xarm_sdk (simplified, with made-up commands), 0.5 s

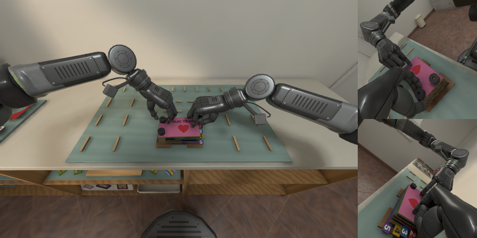R 463 -56 76, 0 35 -94, -1 94 35, 0, tips 21 44 80, 17 50 125, 6 43 74, -10 40 66, -22 39 60. L 491 63 81, 0 1 -100, 23 97 1, 32, tips 15 -24 124, 24 -70 126, 6 -70 126, -10 -40 62, -21 -39 56. Base. Head 0 36. Camera 190 0 420, 66 0 -75, 0 -100 0
right.set_servo_cartesian([463.0, -56.1, 76.0, 159.4, -0.1, -179.6])
right.set_gripper_position(0)
right.move_thumb(20.8, 43.9, 80.3)
right.move_index(16.7, 50.4, 125.2)
right.move_middle(6.1, 43.4, 74.2)
right.move_ring(-10.1, 40.5, 65.8)
right.move_little(-22.1, 38.7, 59.7)
left.set_servo_cartesian([491.3, 63.4, 80.9, 179.4, 0.0, 166.4])
left.set_gripper_position(280)
left.move_thumb(15.4, -23.6, 124.5)
left.move_index(23.9, -70.0, 125.7)
left.move_middle(6.1, -70.3, 125.7)
left.move_ring(-9.6, -40.4, 62.2)
left.move_little(-21.4, -39.0, 55.8)
base.move(0.0, 0.0, 0.0)
head.move(0.1, 36.0)

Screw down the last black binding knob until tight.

right.set_servo_cartesian([462.8, -56.6, 71.4, 159.8, -0.3, -179.6])
right.move_thumb(20.8, 44.0, 79.8)
right.move_index(15.7, 54.0, 125.4)
right.move_middle(6.3, 43.5, 74.8)
right.move_little(-22.1, 38.7, 59.6)
left.set_servo_cartesian([490.2, 63.0, 81.6, 179.7, -0.1, 218.7])
left.set_gripper_position(278)
left.move_thumb(15.5, -23.3, 124.5)
left.move_index(24.0, -69.7, 125.7)
left.move_middle(6.1, -69.3, 125.7)
left.move_ring(-9.5, -40.3, 65.2)
left.move_little(-21.4, -39.0, 58.9)
base.move(0.0, 0.1, 0.0)
